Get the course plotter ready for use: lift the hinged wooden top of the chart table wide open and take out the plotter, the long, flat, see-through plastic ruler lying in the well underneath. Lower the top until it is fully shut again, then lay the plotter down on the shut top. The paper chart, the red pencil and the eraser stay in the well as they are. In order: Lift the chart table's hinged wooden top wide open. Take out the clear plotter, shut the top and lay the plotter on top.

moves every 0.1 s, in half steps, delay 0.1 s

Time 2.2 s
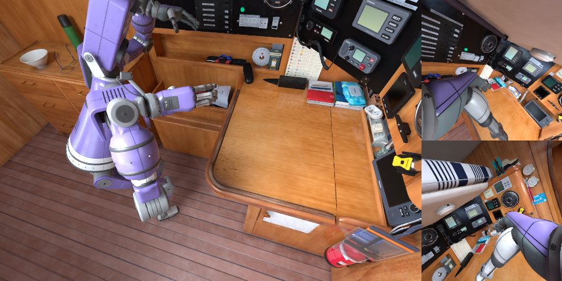C552 R482594375535544583593477472096t515488623i521606624m504606625r487607622e445647310 L468595485560546434430489429096t515512623i521394624m504394625r487393622e396631535

hold
Rm500498500
Ri498500500m500481499r500489501
Ri496500500m500456485r500458494
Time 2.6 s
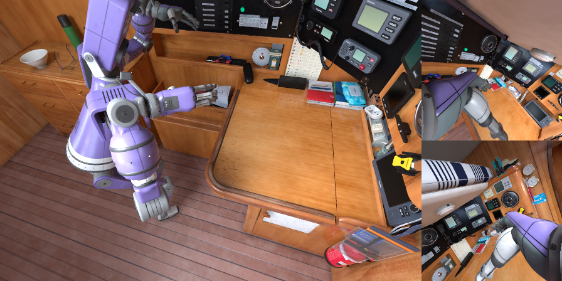C552 R482594375535544583593477472096t515488623i521606624m504605625r487606622e445647310 L468595485560546434430489429096t515512623i521394624m504394625r487393622e396631535

Ri495500500m502445462r502437467
Rm502460457r503450448
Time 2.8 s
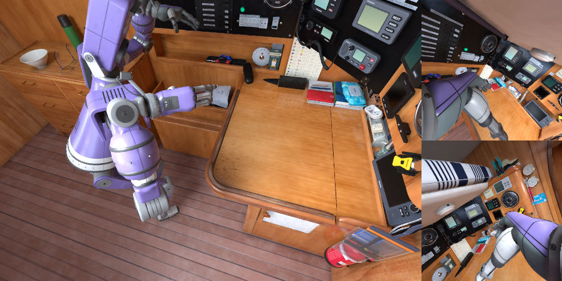C552 R482594375535544583593477472086t515488623i518605624m504571617r487576620e445647310 L468595485560546434430489429096t515512623i521394624m504394625r487393622e396631535

Ri498500500m502483470r502479458
Rr501497480
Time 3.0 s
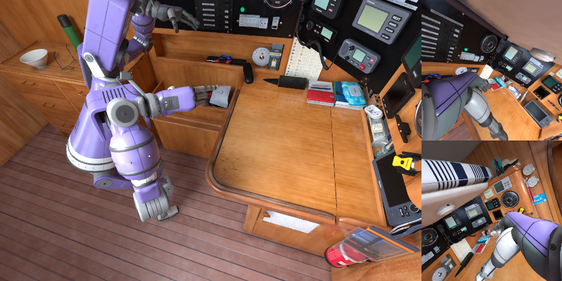C552 R482594375535544583593477472072t515488623i516604624m506545585r490540580e445647310 L468595485560546434430489429096t515512623i521394624m504394625r487393622e396631535

Rm500499494r500499493
Ri500499500m500500495r500500495
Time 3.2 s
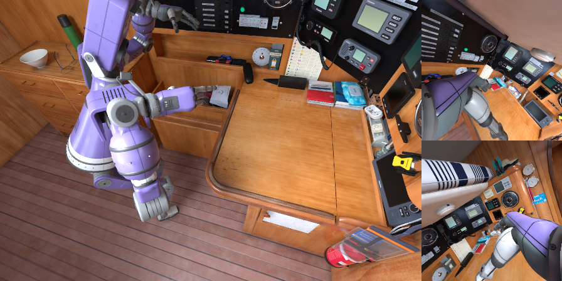C552 R482594375535544583593477472072t515488623i515605624m506543579r490540571e445647310 L468595485560546434430489429096t515512623i521394624m504394625r487393622e396631535

R506500494506496502500t500506501i500494501 L504512502496500500500
R514502484516490506500t500511501i500489501 L512530504490500502500
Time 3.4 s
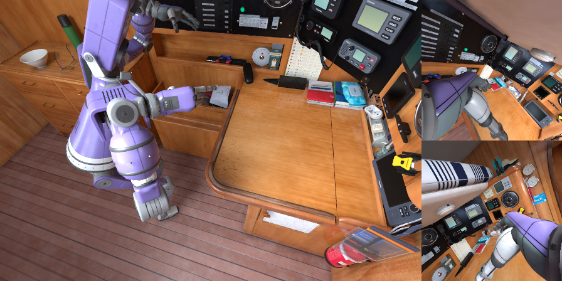C552 R482594375535544583593478472071t515488623i515604624m506543575r490540567e445647310 L468595485560546434430489429096t515512623i521394624m504394625r487393622e396631535

R520506476524486510500t500512501i500486498 L518544506486500504500
R522506474528484509500t500511499i500486492 L518548506486500504500
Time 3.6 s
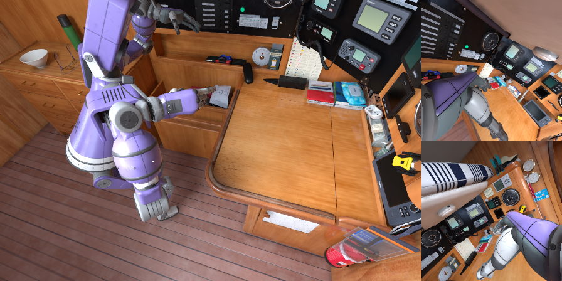C552 R483594373530539587595482475059t515496624i516596625m506544574r490540567e444650311 L469598485559543432430486430096t515512623i521394624m504394625r487393622e395634535

R521508472532484509500t500511493i500487485 L518552506484500504500
R521508468534484509500t500513485i500489486 L520556506482500506500
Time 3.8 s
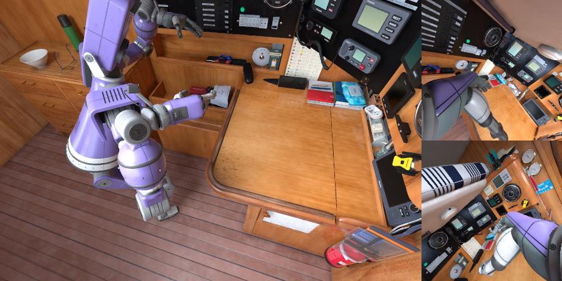C552 R485595371524530592597488479046t515503624i516585620m506544574r490540567e443655313 L471603486559541430431481431096t515512623i521394624m504394625r487393622e393638535

R523512466536484509500t501510484i501490491 L522562506480500506500
R523512466536484509500t501509489i502490497 L522564506480500506500
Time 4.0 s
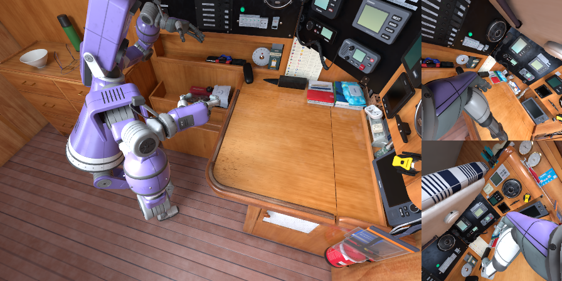C552 R487595367517519597598493484033t516513614i516577609m506544574r490540566e442661315 L473609486558537427431475432096t515512623i521394624m504394625r487393622e392643534

R521514466536484507500t501511495i501494499 L520562506482498504500
R519514464536484507500t500507499i500499499 L520564504482498504500
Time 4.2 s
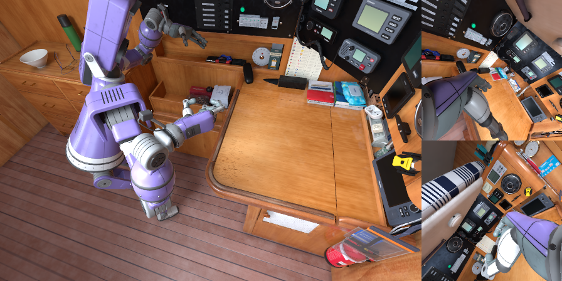C552 R490596364511506599599498489025t517517607i517571608m506544574r490540566e441666318 L475616487557533425432469434096t515512623i521394624m504394625r487393622e390649533

R519518466536486507500t500503499i501494498m500500499r500500498 L520562502482498504500
R517518466536488507500t500498500i500498500m501500500r500500499 L520564502480498506500
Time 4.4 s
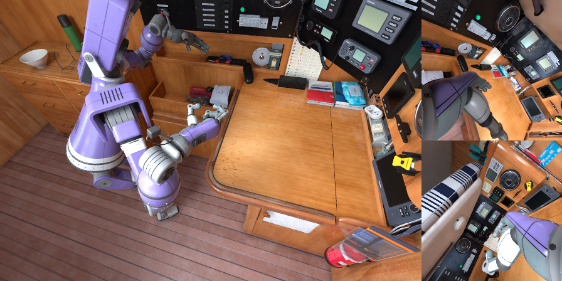C552 R491597360505494600600502495019t517523607i517571607m506544574r490540566e441670322 L477622487557529423432464436096t515512623i521394624m504394625r487393622e388654531

R517518466538488507500t500501500m501500500 L520564504480496506500
R515518466538488505500t500501499i500499500m500500501 L520564502482496506500
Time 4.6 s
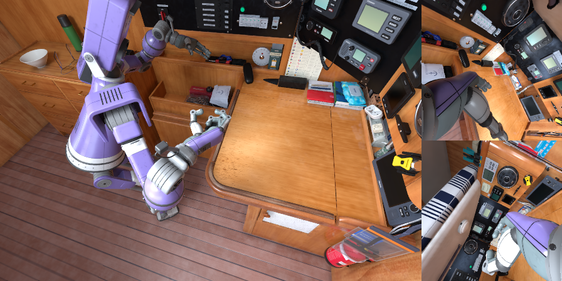C552 R493598356501480598600505500019t517522606i517567607m507544574r490540565e440675325 L479628487557525422434457438096t515512623i521394624m504394625r487393622e386658529

R515520466538488505500t500508498i501493498m500500498r500500498 L518562500482496504500
R513520464538488507500t501502500i500501500m499500500r500500501 L516564500482496504500
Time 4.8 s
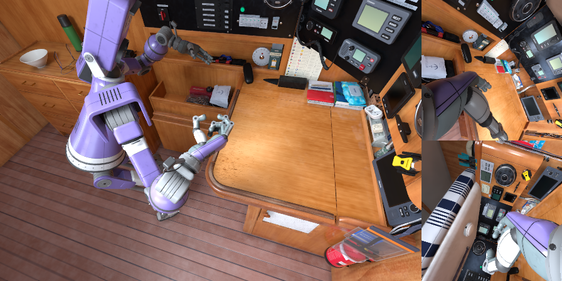C552 R494600353497467594600506505017t517524606i517567607m507544574r490540565e440678329 L481635487558521421436452440096t515512623i521394624m504394625r487393622e384663527

R513520464538488507500 L516564500482496504500
R511522464538490507500t500498501m500500501 L516564498482496506500
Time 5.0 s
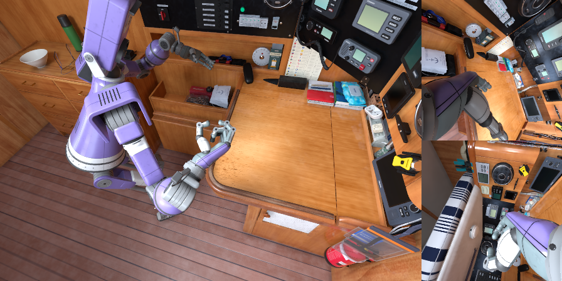C552 R496601349494454589599508510013t517527606i518566607m506543573r490540565e440681333 L483641487559516421437447443096t515512623i521394624m504394625r487393622e382667525

R511522464536490507500 L516562496482494506500
R511524462538490507500 L516564496482494504500
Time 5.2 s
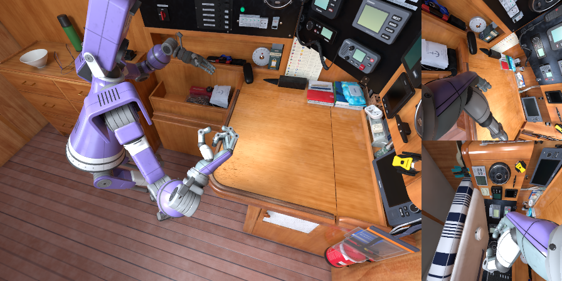C552 R497603345492442581598509515016t517525606i517569607m506543574r490540566e440684337 L485648487559513421439442445096t515512623i521394624m504394625r487393622e381671522

R509524462538490507500 L514564496484494504500
R509524462538490507500 L514564496484494504500
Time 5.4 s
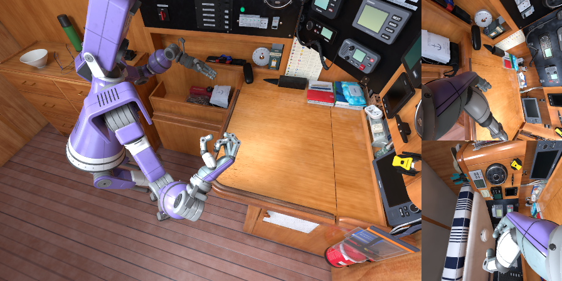C552 R498605340491432572598509520016t517525606i517569607m506543574r490540566e440686341 L487654487561508421441438448096t515512623i521394624m504394625r487393622e379674519

R509522462538490507500 L512562494482494504500
R509524460540490509500 L512564492482492506500
